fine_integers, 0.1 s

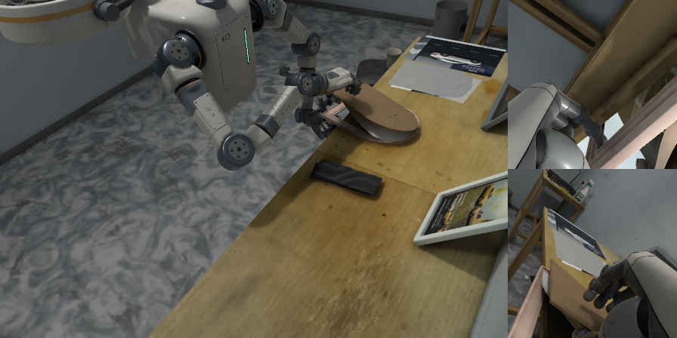R 330 206 904, 15 45 -88, 27 83 48, 30, tips 15 24 125, 21 69 125, 4 69 126, -13 70 122, -27 71 109. L 304 206 807, 39 -44 80, -83 20 52, 59, tips 21 30 115, 22 -49 123, 5 -40 64, -10 -37 59, -21 -38 54. Camera 766 -734 1566, -49 55 -68, 80 59 -9
33018,20623,90374,4698,29339,7449,3014,1467,2418,12463,2098,6943,12546,389,6922,12580,-1278,6954,12166,-2725,7148,10884,30366,20615,80688,6735,715,11934,5948,2140,2966,11521,2225,-4949,12267,512,-4015,6357,-982,-3736,5873,-2121,-3804,5416

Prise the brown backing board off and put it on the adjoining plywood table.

32774,20205,89532,4559,28545,9332,2939,1564,2510,12463,2095,6958,12549,391,6936,12586,-1280,6951,12169,-2719,7135,10883,30364,20612,80945,6732,712,11936,5896,2129,3006,11504,2208,-4874,12235,513,-3968,6403,-1005,-3739,5885,-2041,-3758,5451
